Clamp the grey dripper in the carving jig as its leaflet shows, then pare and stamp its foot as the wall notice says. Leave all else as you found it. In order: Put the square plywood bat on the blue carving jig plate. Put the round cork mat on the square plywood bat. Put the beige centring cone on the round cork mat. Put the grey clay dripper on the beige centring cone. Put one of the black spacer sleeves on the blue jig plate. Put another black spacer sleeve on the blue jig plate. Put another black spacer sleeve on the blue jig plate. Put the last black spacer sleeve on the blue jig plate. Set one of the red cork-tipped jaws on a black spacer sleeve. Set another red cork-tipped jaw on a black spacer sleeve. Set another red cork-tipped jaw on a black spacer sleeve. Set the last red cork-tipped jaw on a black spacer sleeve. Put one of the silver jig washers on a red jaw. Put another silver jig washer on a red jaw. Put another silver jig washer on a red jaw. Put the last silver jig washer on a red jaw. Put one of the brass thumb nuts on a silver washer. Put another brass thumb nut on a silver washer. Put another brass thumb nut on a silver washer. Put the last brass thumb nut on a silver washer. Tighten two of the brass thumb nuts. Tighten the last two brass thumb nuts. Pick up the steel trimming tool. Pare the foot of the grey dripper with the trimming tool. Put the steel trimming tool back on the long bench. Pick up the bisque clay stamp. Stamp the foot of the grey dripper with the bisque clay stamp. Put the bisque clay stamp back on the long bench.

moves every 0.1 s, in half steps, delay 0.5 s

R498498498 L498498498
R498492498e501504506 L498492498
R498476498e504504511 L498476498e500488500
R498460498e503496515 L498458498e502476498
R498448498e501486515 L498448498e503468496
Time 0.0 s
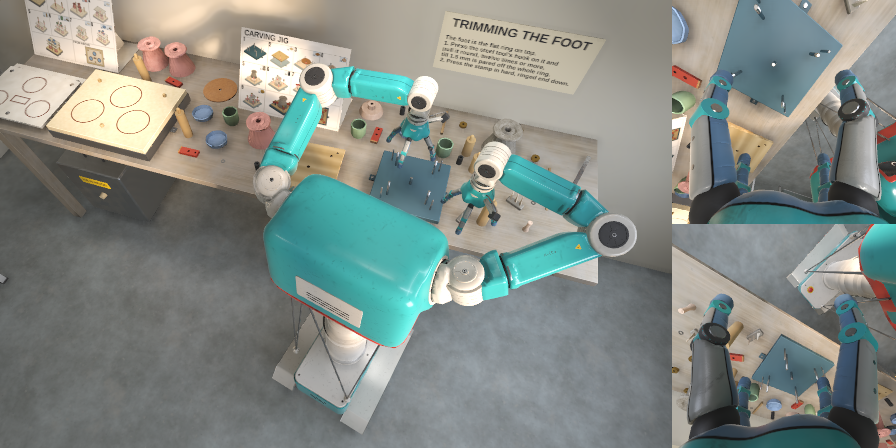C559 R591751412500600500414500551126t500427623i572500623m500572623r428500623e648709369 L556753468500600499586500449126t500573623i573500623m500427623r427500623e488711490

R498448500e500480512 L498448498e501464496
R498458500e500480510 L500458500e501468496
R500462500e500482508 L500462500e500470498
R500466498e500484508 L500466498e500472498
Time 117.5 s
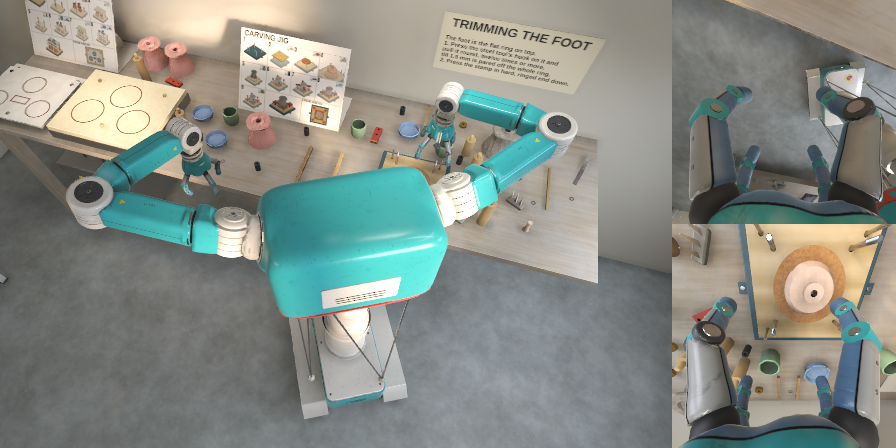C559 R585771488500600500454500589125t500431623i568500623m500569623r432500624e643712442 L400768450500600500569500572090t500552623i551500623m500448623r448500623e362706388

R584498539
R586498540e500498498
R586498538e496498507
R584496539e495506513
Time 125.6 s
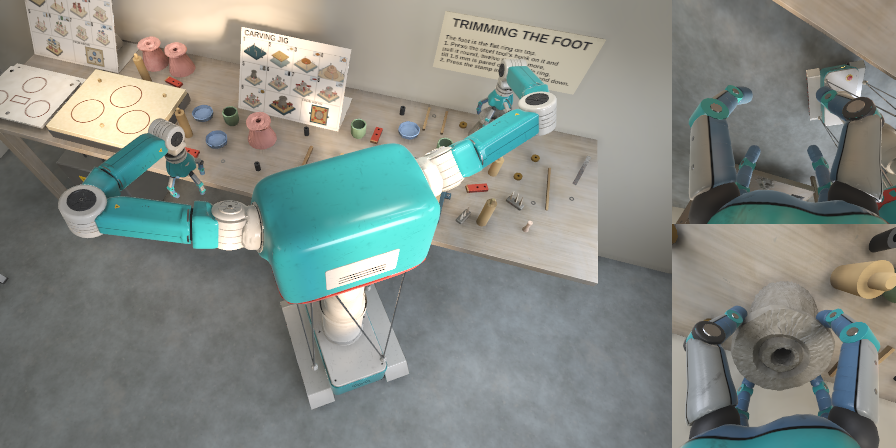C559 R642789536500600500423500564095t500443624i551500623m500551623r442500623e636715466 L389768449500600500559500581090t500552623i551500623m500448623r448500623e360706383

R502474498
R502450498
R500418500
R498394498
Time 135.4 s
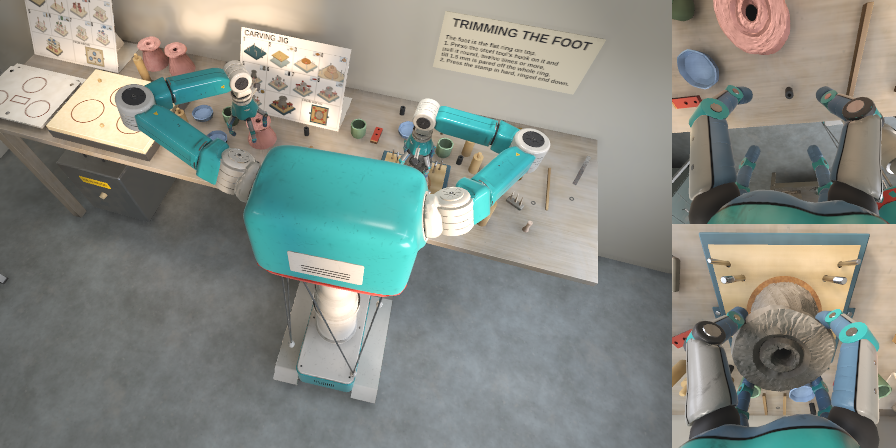C559 R565781479501600500454501589094t500443624i551500623m500550623r442500623e629728445 L429768504500600500593500538090t500552623i551500623m500448623r448500623e369706463

Rt500502500i497500500m500497500r504500500
Rt500499500i501500500m500501500r499500500
Rt500497500i502500500m500502500r498500500
R501498496502500502500t500496500i503500500m500502500r497500500
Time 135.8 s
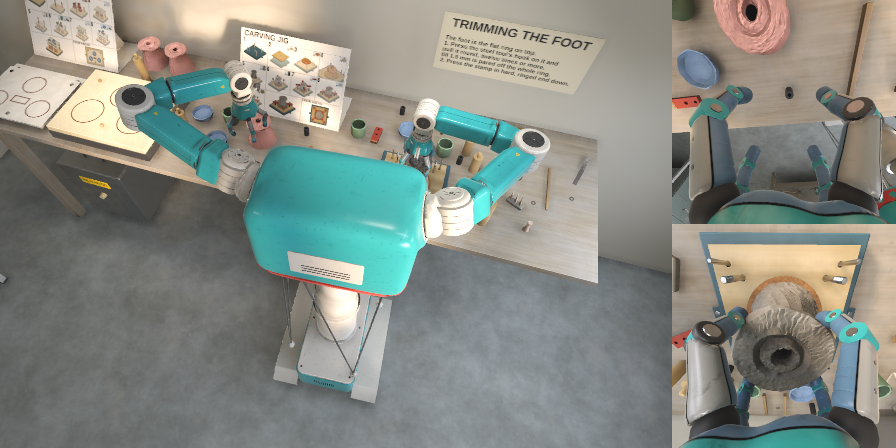C559 R565781479501600500454501589094t500443624i551500623m500551623r443500623e629728445 L429768504500600500593500538090t500552623i551500623m500448623r448500623e369706463

Rt500495500i507500500m500506500r496500501
R500496498t500492499i513500500m500515499r489500500
Rm500515499r493500500
Rm500509500r498500500
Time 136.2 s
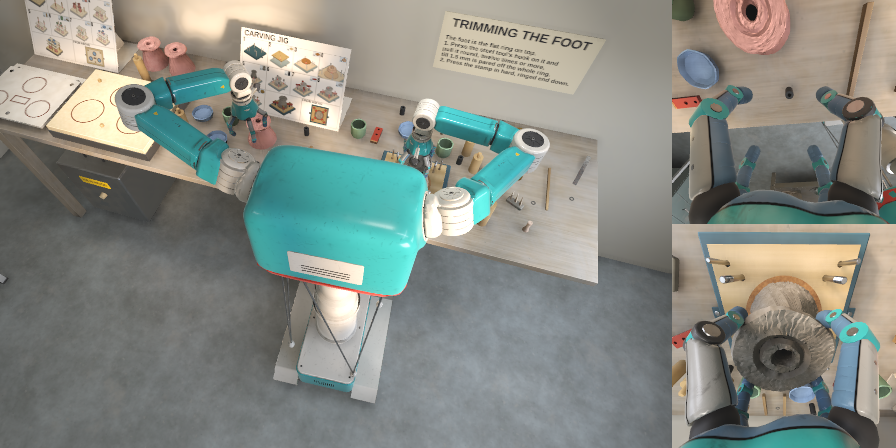C559 R565781479501600500454501589096t500443624i552500623m500553623r441500623e629728445 L429768504500600500593500538090t500552623i551500623m500448623r448500623e369706463

Rt500499500m500501500
hold
hold
hold
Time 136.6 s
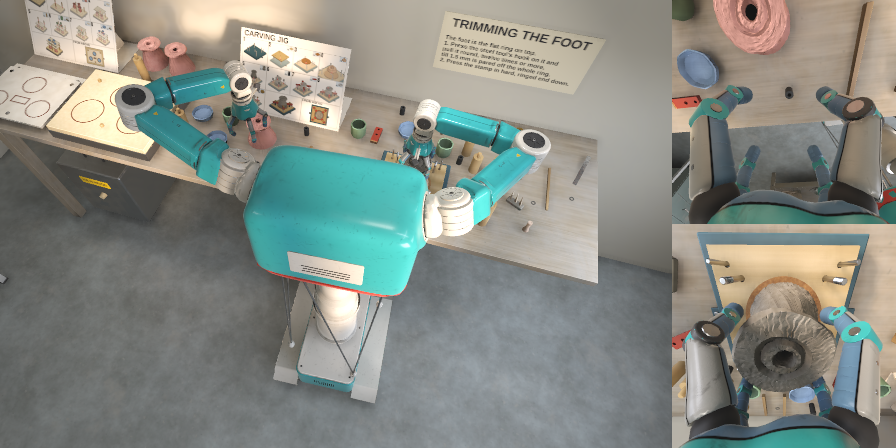C559 R565781479500600500454500589109t500437624i559500623m500559623r435500623e629728444 L429768504500600500593500538090t500552623i551500623m500448623r448500623e369706463

hold
R502488500t500507500i494500500m500494500r505500500
R504476501t500513500i488500500m500488500r512500500
R506472501m500488500
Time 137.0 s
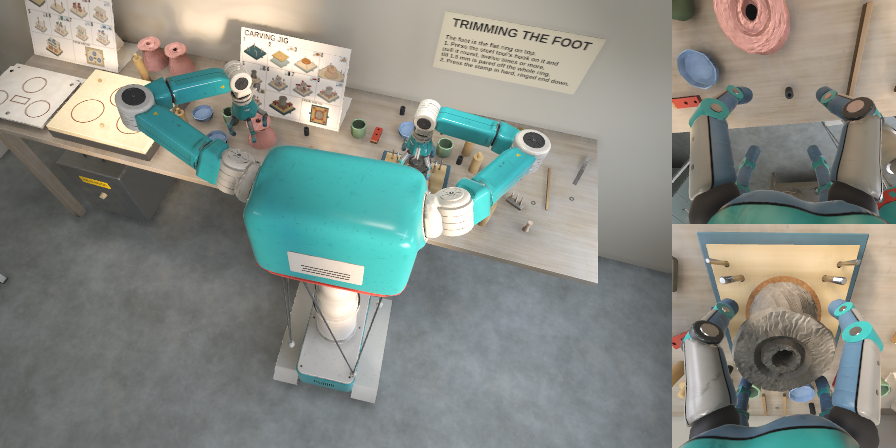C559 R565781479500600500454500589121t500433623i566500623m500567623r433500623e629728444 L429768504500600500593500538090t500552623i551500623m500448623r448500623e369706463

R508472502500502498500t500508500i489500500m500488500r511500500
R518476510500506500500t500504500i501500500m500488500r511500500
R531478517500508500500t500504500m500488500r511500500
R539480520500510500500t500505500m500488500r511500500
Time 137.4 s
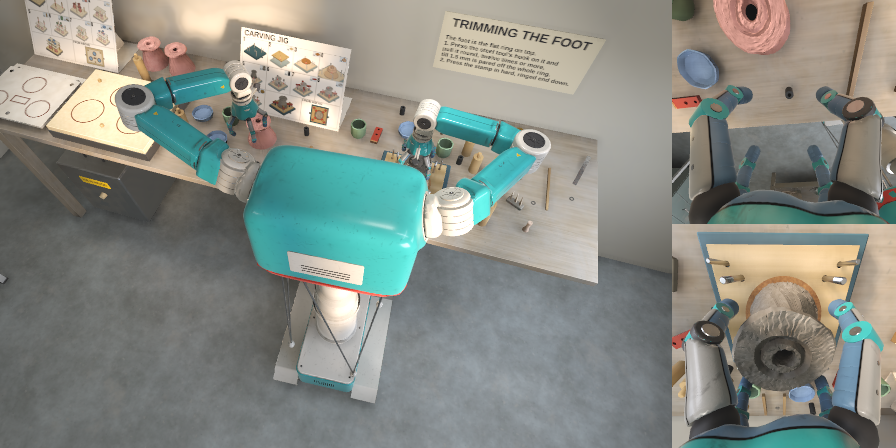C559 R566780479500600500454500589114t500436623i563500623m500564623r436500623e630727444 L429768504500600500593500538090t500552623i551500623m500448623r448500623e369706463

R543480521500510500500t500507500m500488500r511500500
R544486523500510500500t500508500m500488500r512500500
R548492524500512498500t500508500m500488500r512500500
R550494524500512498500t500507500m500488500r512500500
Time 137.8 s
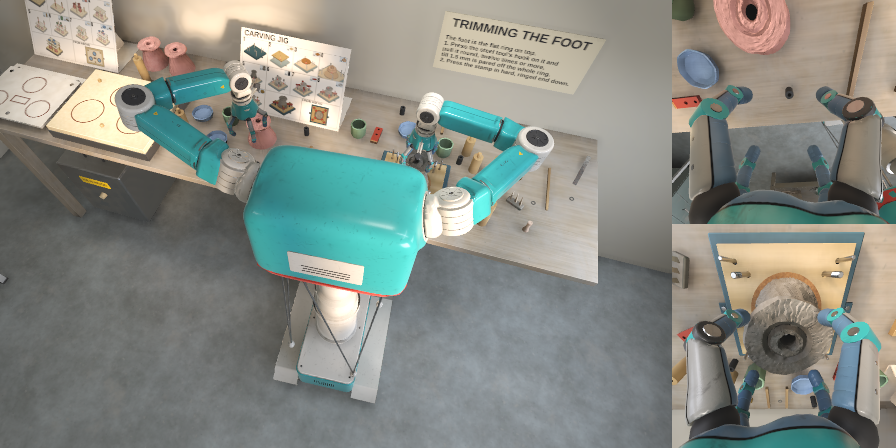C559 R569775481500600500456500590089t500447623i555500623m500549623r449500623e631724442 L429768504500600500593500538090t500552623i551500623m500448623r448500623e369706463

R550496524500512500500t500511500m500490500r512500500
R550496524500512500500t500512500m500495500r506500500
R552498527500512500500t500512500m500496500r506500500
R552498527500512500500t500507500i499500500r502500499
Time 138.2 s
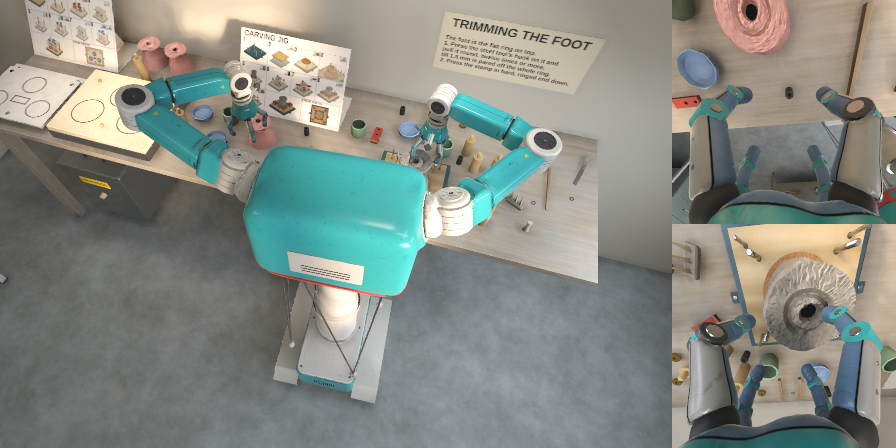C559 R577772485500600500462500593071t500454623i558500623m500538623r460500623e633723440 L429768504500600500593500538090t500552623i551500623m500448623r448500623e369706463

R550498526502512500500t500503499i490500501m500492498r509500498
R548500524502512498500t500503500i497500500m500499500r501500500
R546504524500512498500t500504500i490500500e503494495
R544510523500510500500i490500500
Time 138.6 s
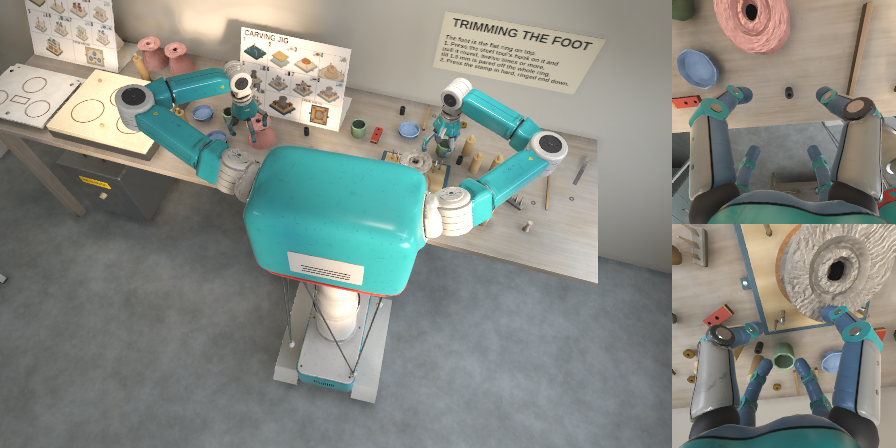C559 R589771491500600500472500596045t500467623i558500623m500526623r473500624e636722436 L429768504500600500593500538090t500552623i551500623m500448623r448500623e369706463

R542514523500510500500i489500499
R539520518500510500500i489500500
R533524517500508498500i488500500
R524530513500506498500i488500500
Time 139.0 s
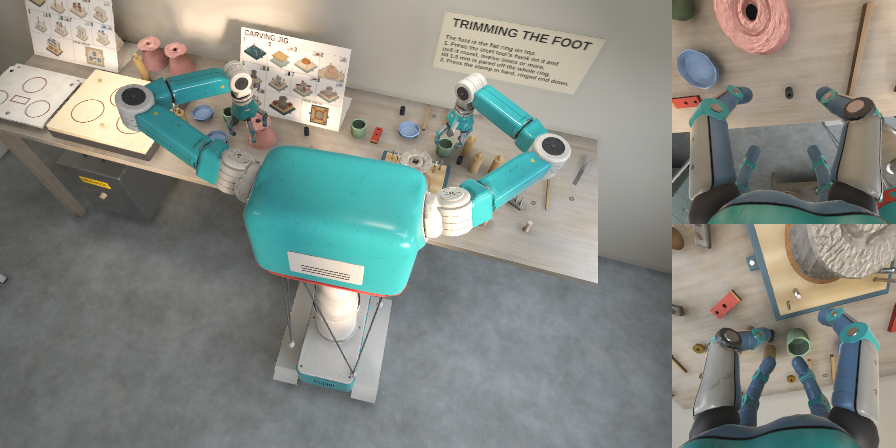C559 R600772497500600500481500598035t500473623i553500624m500522623r478500623e637722434 L429768504500600500593500538090t500552623i551500623m500448623r448500623e369706463

R517536507502504500500i488500500
R513536505t500501500i493500500m500499500r501500500
R509534504500502500500t500506498i494500498m500492497r509500497
R505530503t500499500i494500500m500501500r500500499
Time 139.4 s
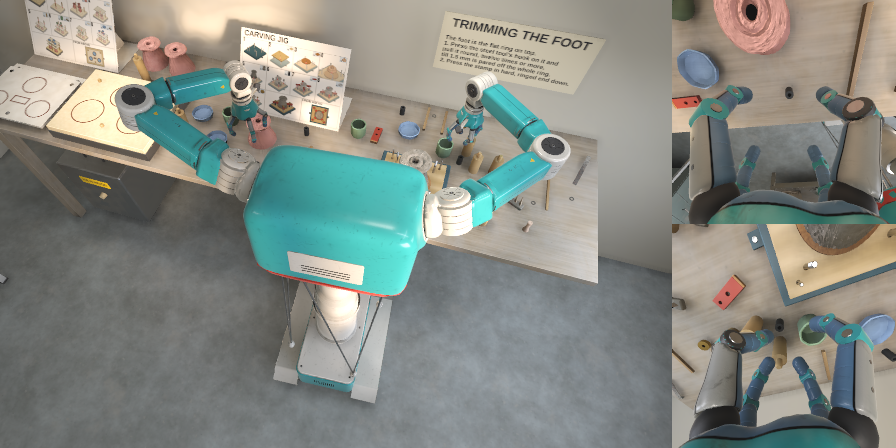C559 R608775501500600500487500599034t500476623i543500623m500524623r476500623e637723434 L429768504500600500593500538090t500552623i551500623m500448623r448500623e369706463

R502524500t500499500r499500500
R500520498t500497501
R498518498r497500501
R498512500
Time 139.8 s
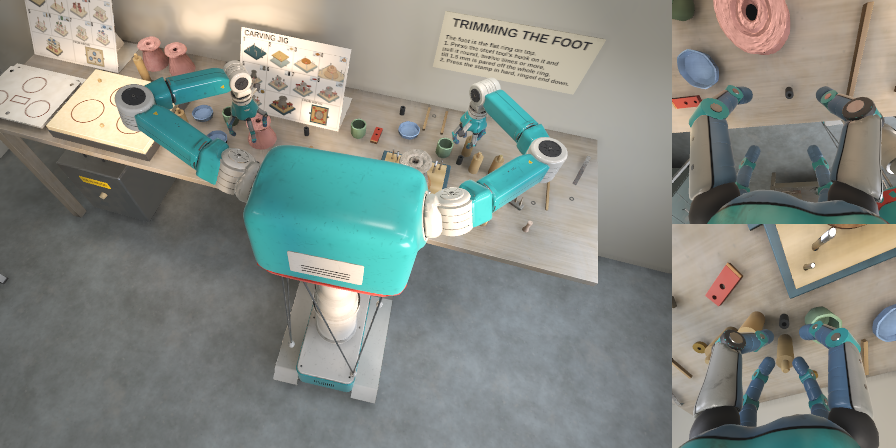C559 R612783503500600500490500600034t500476623i530500623m500524623r476500623e637726435 L429768504500600500593500538090t500552623i551500623m500448623r448500623e369706463

hold
hold
R500496498
hold
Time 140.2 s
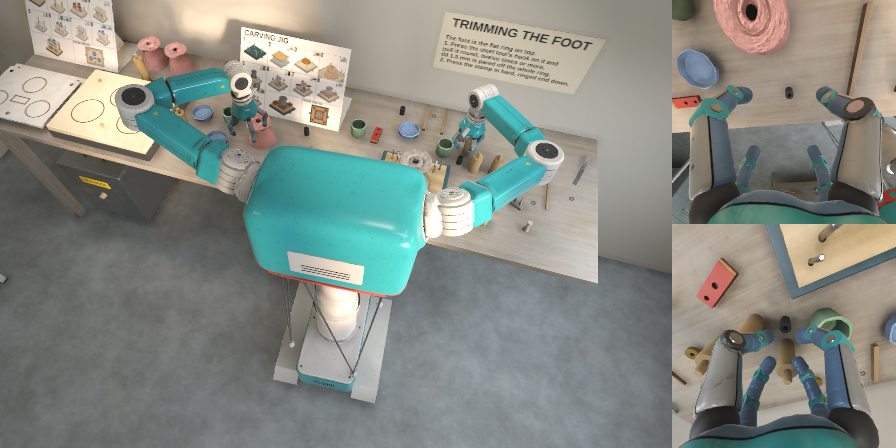C559 R613790504500600500491500600034t500476623i525500623m500524623r477500623e636730435 L429768504500600500593500538090t500552623i551500623m500448623r448500623e369706463

hold
hold
R500496500
hold
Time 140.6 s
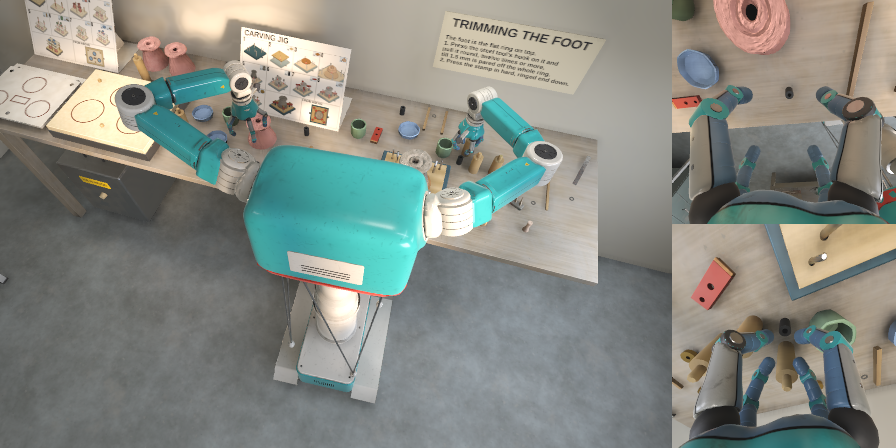C559 R613791504500600500491500600035t500476623i524500623m500524623r476500623e636730435 L429768504500600500593500538090t500552623i551500623m500448623r448500623e369706463

R500496498
R500496498
hold
R500508500
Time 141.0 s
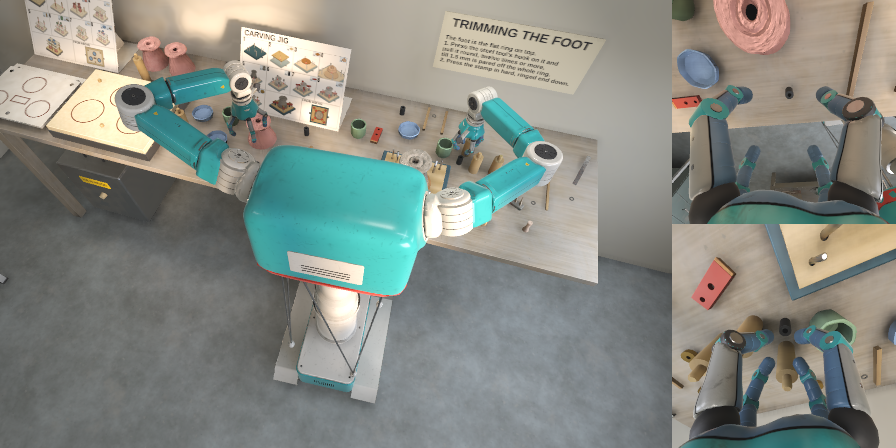C559 R613791504500600500491500600035t500476623i524500623m500524623r476500623e636730435 L429768504500600500593500538090t500552623i551500623m500448623r448500623e369706463

R500526502
R501538504
R501540504
R500530502
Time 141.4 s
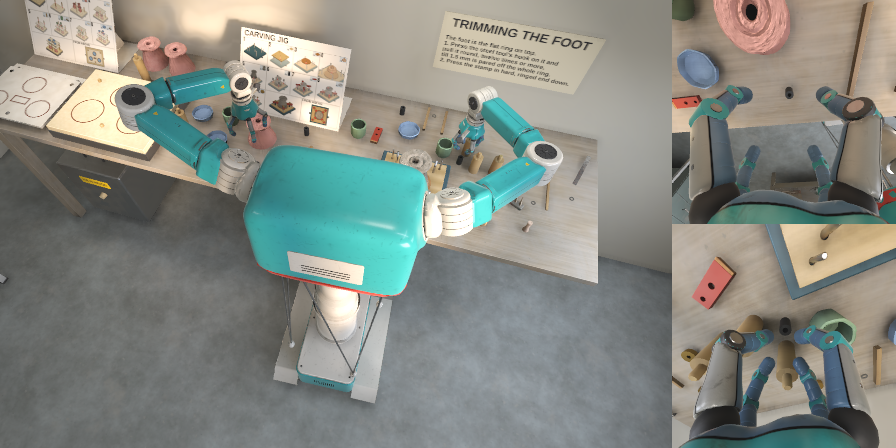C559 R613791504500600500491500600035t500476623i524500623m500524623r476500623e636730435 L429768504500600500593500538090t500552623i551500623m500448623r448500623e369706463

hold
hold
hold
R500510500
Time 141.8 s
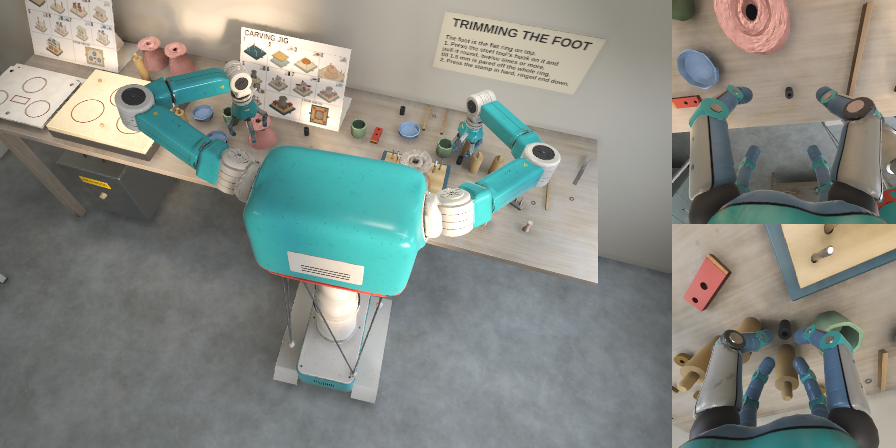C559 R613796505500600500491500600035t500476623i524500623m500524623r476500623e635733436 L429768504500600500593500538090t500552623i551500623m500448623r448500623e369706463

R502524502
R500528500
R500524500
R500522498
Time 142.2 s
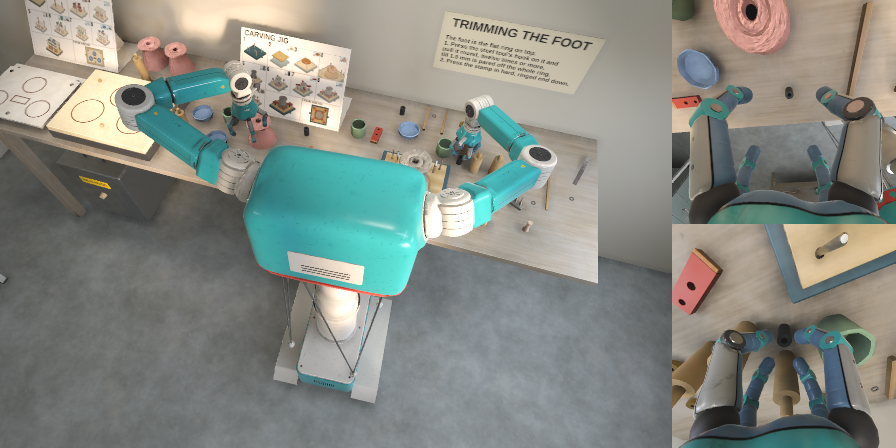C559 R613800505500600500491500600035t500476623i524500623m500524623r476500623e634735436 L429768504500600500593500538090t500552623i551500623m500448623r448500623e369706463

R500520498
R498512500
hold
R500496498
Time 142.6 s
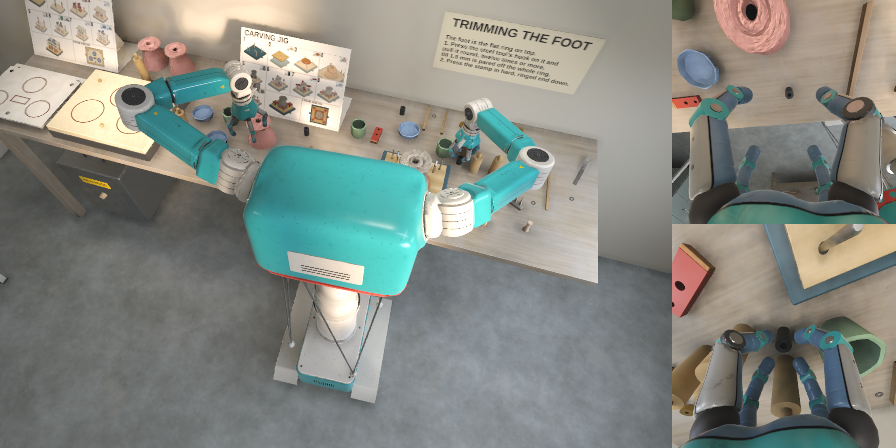C559 R613805505500600500491500600035t500476623i524500623m500524623r476500623e633738437 L429768504500600500593500538090t500552623i551500623m500448623r448500623e369706463

hold
hold
hold
Rt500508500i491500500m500492500r508500500
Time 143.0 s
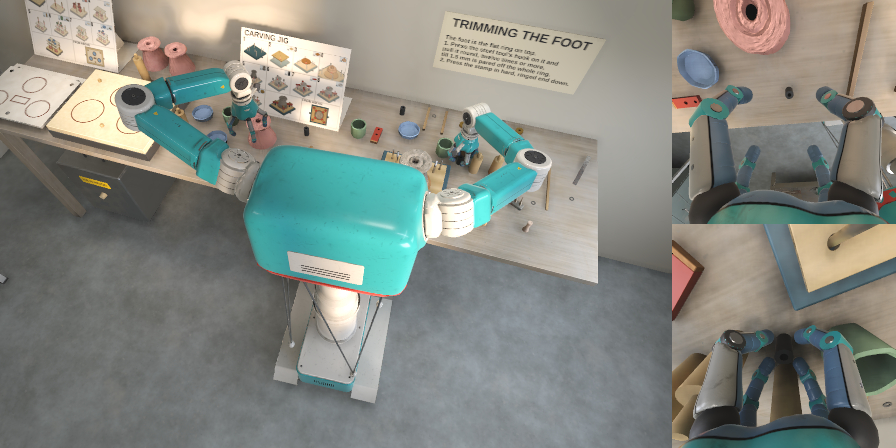C559 R613809505500600500491500600035t500476623i524500623m500524623r476500623e633739437 L429768504500600500593500538090t500552623i551500623m500448623r448500623e369706463

Rt500512500i487500500m500488500r512500500
Rt500512500i487500500m500488500r512500500
Rt500504499i496500498m500496499r504500499
Rt500504498i492500496m500493497r507500497
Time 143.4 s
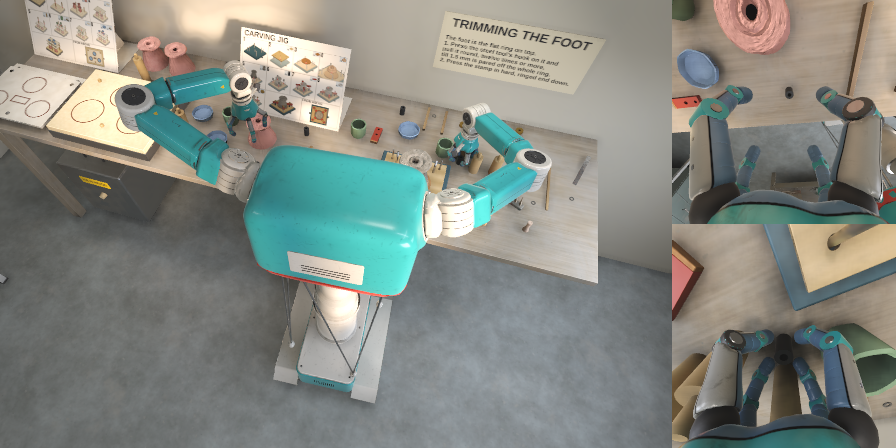C559 R613809505500600500491500600035t500476623i524500623m500524623r476500623e633739437 L429768504500600500593500538090t500552623i551500623m500448623r448500623e369706463

Rt500507495i488500493m500488493r512500493
Rt500509495i486500493m500487493r513500493
Rt500508496i487500494
hold
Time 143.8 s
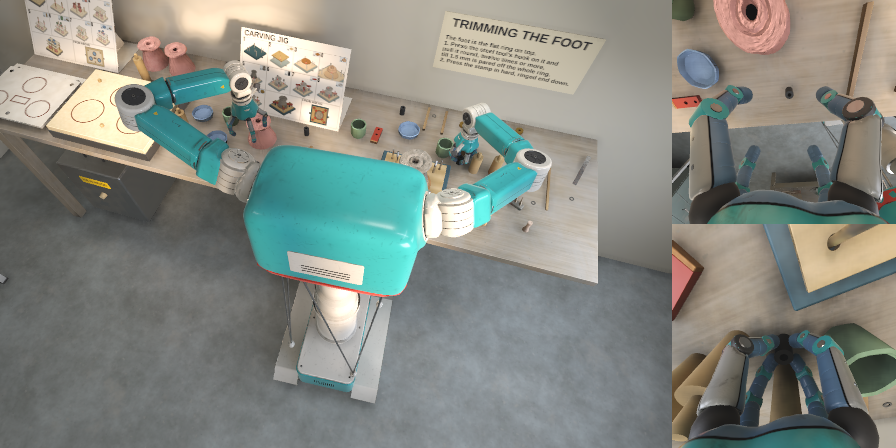C559 R613809505500600500491500600017t500486623i515500624m500516624r484500624e633739437 L429768504500600500593500538090t500552623i551500623m500448623r448500623e369706463

Ri488500494
hold
R500488500
R500468500e504482499
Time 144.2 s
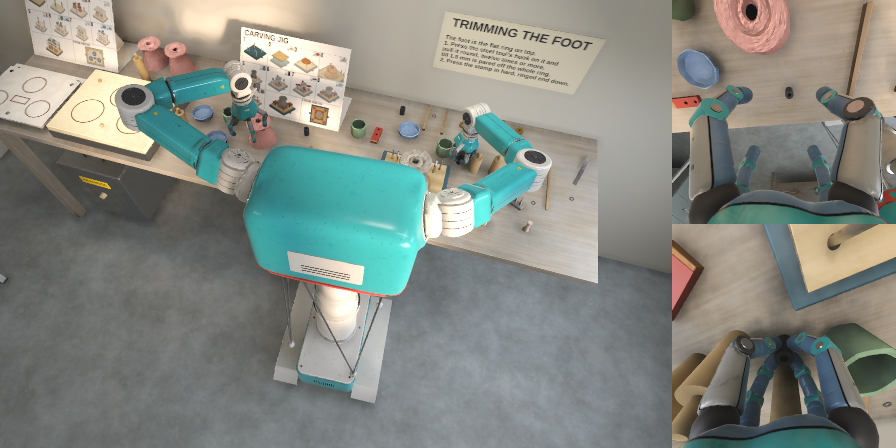C559 R614809505500600500491500600014t500487622i513500623m500514622r486500622e633739437 L429768504500600500593500538090t500552623i551500623m500448623r448500623e369706463

R500440498e509468498
R498416498e511456494
R500398498
R500386498
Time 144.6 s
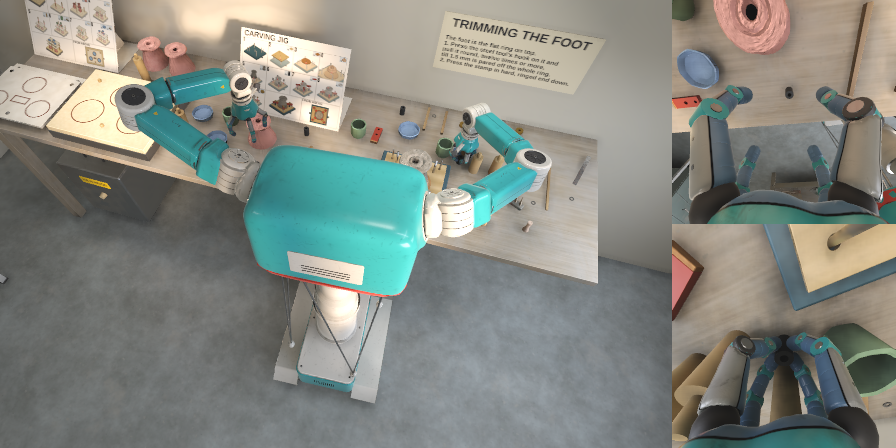C559 R613809505500600500491500600014t500487622i513500623m500514622r486500622e633739437 L429768504500600500593500538090t500552623i551500623m500448623r448500623e369706463

R498380498
R496378497500502500500
R471404484500506500500
R431450460500512500500
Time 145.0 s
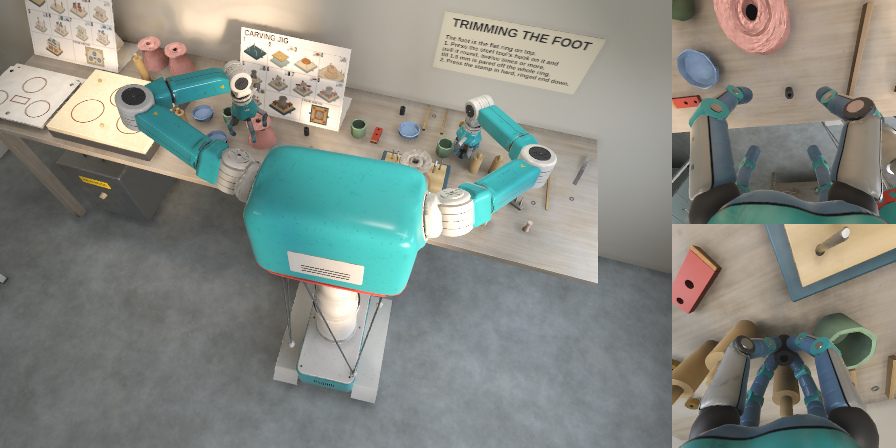C559 R613795505500600500491500600014t500487622i513500623m500514622r486500622e635731436 L429768504500600500593500538090t500552623i551500623m500448623r448500623e369706463

R403486444500514500500e503488495
R396496440500516500500
R394498440500518502500
R394500440500518502500
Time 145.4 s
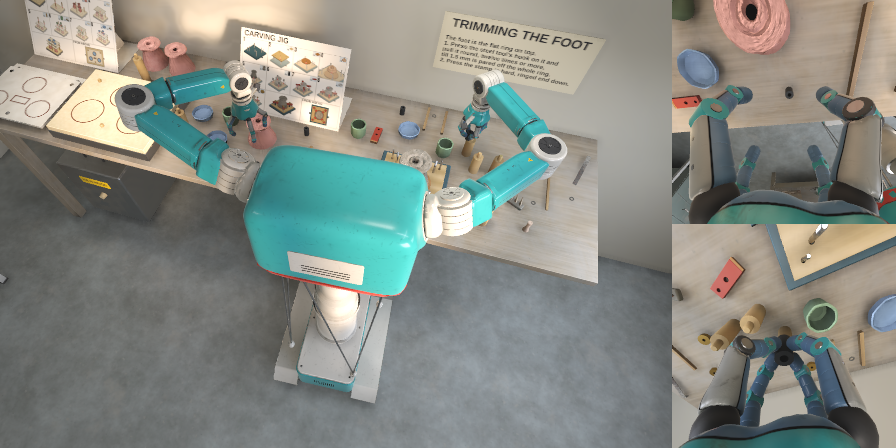C559 R613770505500600500492500600014t500487622i513500623m500514622r486500622e636720436 L429768504500600500593500538090t500552623i551500623m500448623r448500623e369706463

R394498440500518502500
R394496440500518502500
R394496440498518502500
R396498440498518502500
